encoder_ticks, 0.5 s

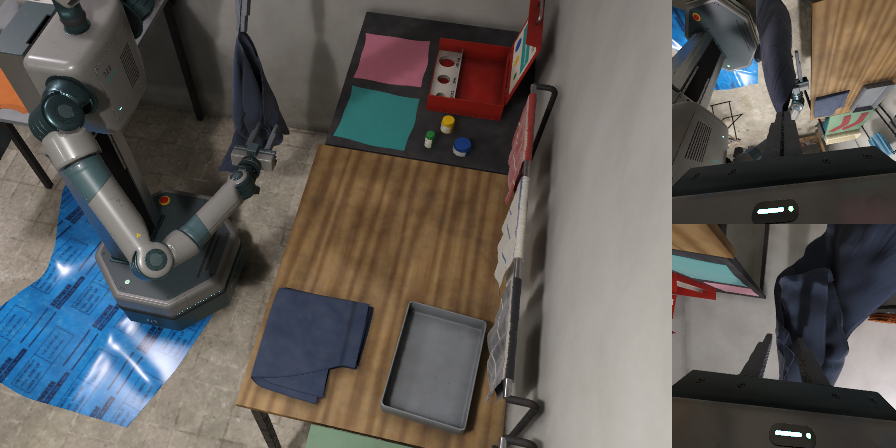R joints 44 33 -73 107 120 -24 110, 492 109 960, 0 99 -14, -100 0 1, 44. L joints 124 62 -92 122 134 -73 148, 437 177 1290, 0 -58 -82, 100 -7 5, 2. Torso joints 763. Base. Camera 1029 -1123 2436, -14 53 -84, 97 22 -2
2546,2428,1221,3265,3415,1772,3298,44,3456,2750,997,3438,3573,1223,3734,2,763,0,0,2048

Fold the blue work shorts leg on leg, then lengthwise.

2547,2426,1221,3263,3415,1771,3299,26,3456,2751,998,3438,3574,1223,3734,0,763,0,0,2048
